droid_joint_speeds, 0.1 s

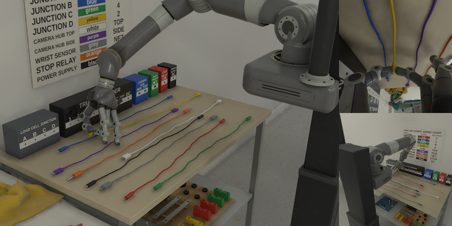R joints 12 80 43 74 -40 43 -163, 674 268 33, -4 43 -90, -99 8 8, 4, tips 0 -19 158, 30 97 175, 0 8 161, -30 95 176. Torso joints 944. Base. Camera -388 1323 761, 52 -76 -40, -82 -58 3

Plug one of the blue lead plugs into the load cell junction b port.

[0.01, -0.16, 0.00, 0.28, 0.01, -0.13, 0.15, 1.00, 0.000, 0.000, 0.000, 0.000, -0.010, 0.003, 0.000, 0.000, 0.000, 0.000, 0.000, 0.000, -0.001, 0.000, 0.000, 0.00]
